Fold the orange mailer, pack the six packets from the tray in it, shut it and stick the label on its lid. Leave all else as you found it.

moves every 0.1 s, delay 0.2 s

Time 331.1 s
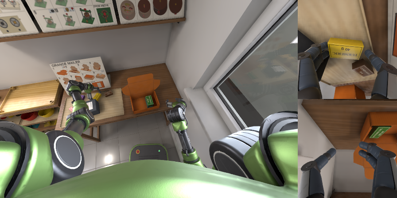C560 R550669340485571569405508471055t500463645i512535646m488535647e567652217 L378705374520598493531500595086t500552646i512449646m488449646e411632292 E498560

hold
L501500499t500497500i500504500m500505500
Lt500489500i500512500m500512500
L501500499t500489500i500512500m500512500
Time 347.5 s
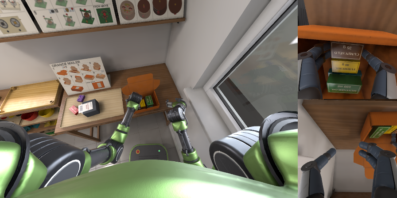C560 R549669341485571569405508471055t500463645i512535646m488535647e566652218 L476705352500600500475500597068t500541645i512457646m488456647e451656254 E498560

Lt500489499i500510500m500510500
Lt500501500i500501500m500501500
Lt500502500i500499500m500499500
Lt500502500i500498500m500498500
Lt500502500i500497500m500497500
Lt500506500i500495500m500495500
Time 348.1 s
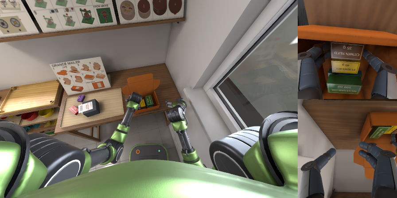C560 R549669341485571569405508471055t500463645i512535646m488535647e566652218 L476706352500600500475500597072t500544645i512455646m488455647e452656254 E498560

hold
Lt500504501i500499501m500499500
hold
hold
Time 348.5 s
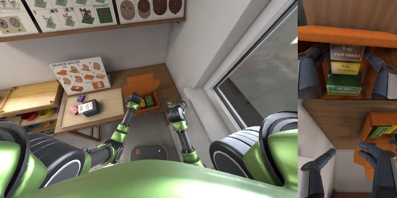C560 R549669341485571569405508471055t500463645i512535646m488535647e566652217 L476706352500600500475500597081t500549645i512451646m488451647e451656253 E498560

L500494499t500499500i500501500
L500486499
L500472499
L500455499
L495447498500496498500
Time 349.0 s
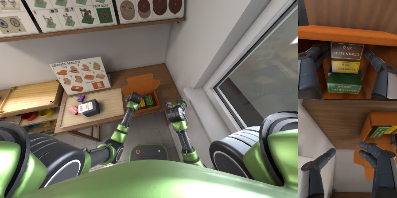C560 R549669341485571569405508471055t500463645i512535646m488535647e566652217 L476704352500600500475500597081t500550645i512451647m488451647e452656253 E498560

L487448496500489494500
L473460493499476488500
L458473490499462480500
L448483487498452475500
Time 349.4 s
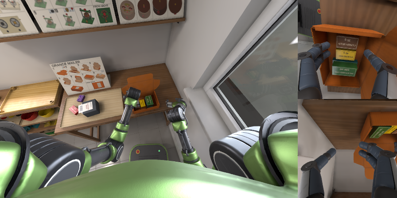C560 R549669341485571569405508471055t500463645i512535646m488535647e566652217 L474687351503600501470500595081t500549645i512452647m488451647e452655255 E498560

L444488486499448473500
L444491485499446474500
L445493486499445475500
L447494486498445476500
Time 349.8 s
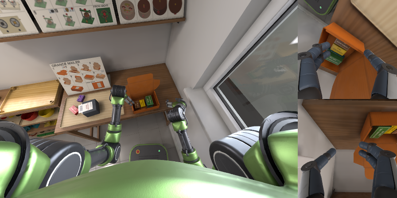C560 R549669341485571569405508471055t500463645i512535646m488535647e567652217 L458679348530595508428517567081t500549645i512452647m488451647e448656252 E498560

L448496488498444477500
L448497489498444477500
L447499491498444478500
L447499493498444478500
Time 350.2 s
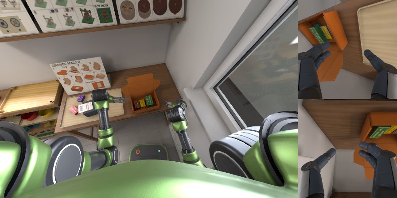C560 R549669341485571569405508471055t500463645i512535646m488535647e567652217 L439677344544583534411545507081t500549645i512452647m488451647e446656246 E498560

L448500495497444478500
L449500496497444479500
L450500496497443479500
L450500496499443480500
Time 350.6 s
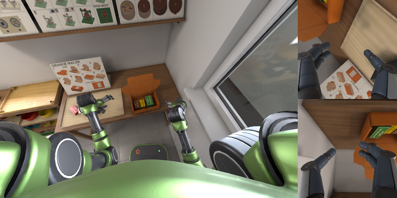C560 R549669341485571569405508471055t500463645i512535646m488535647e567652217 L420676342533573560443566451081t500549645i512452647m488451647e446656245 E498560

L451499496501443480500
L451499496502443480500
L450499497501442479500
L449499498500442477500
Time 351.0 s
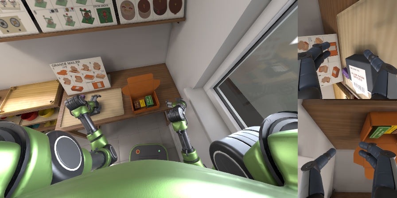C560 R549669341485571569405508471055t500463645i512535646m488535647e567652217 L401676341503569573507572431081t500549645i512452647m488451647e444656246 E498560

L449499498498443475500
L448501498496444474500
L447503499493445472500
L446504499490446471500
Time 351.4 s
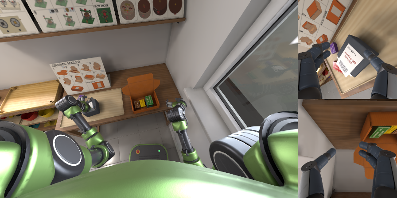C560 R549669341485571569405508471055t500463645i512535646m488535647e567652217 L382676341472573563568561460081t500549645i512452647m488451647e438655252 E498560

L445504499487448470500
L444505499487449471500
L444506498488448472500
L447511498490448474500
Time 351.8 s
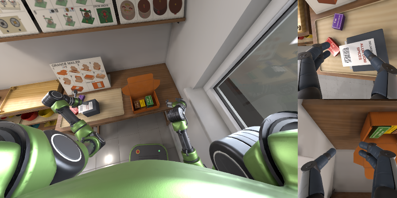C560 R550669341485571569405508471055t500463645i512535646m488535647e567652217 L362679340469590531595529513081t500549645i512452647m488451647e423650264 E498560

L453516498492449476500
L463524498494460481500
L476532498497477490500
L487531498
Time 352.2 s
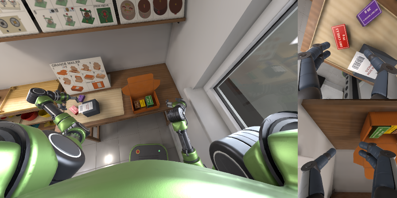C560 R550669341485571569405508471055t500463645i512535646m488535647e567652217 L343683339491600504574504567081t500549645i512452647m488451647e404639274 E498560

hold
L499507499500500501500
hold
hold
